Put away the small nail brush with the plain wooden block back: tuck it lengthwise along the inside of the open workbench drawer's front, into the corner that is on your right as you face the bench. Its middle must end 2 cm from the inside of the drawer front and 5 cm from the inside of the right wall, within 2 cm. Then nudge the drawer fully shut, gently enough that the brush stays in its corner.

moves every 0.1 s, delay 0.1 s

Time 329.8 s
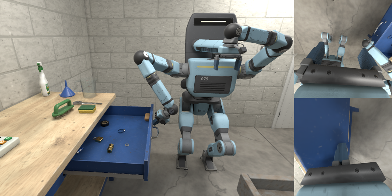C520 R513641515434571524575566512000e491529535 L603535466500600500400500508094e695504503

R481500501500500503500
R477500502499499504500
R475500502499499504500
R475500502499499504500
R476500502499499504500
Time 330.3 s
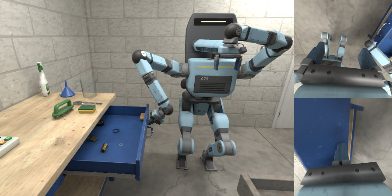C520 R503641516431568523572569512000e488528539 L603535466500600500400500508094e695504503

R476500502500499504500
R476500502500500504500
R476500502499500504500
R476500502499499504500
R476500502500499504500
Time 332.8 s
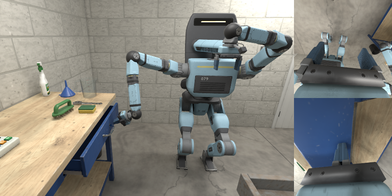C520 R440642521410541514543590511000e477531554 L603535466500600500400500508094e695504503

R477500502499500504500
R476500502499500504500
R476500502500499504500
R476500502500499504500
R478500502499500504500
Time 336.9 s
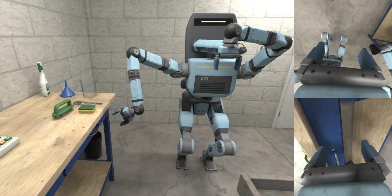C520 R447635521412546513548588508094e477525559 L603535466500600500400500508094e695504503

done
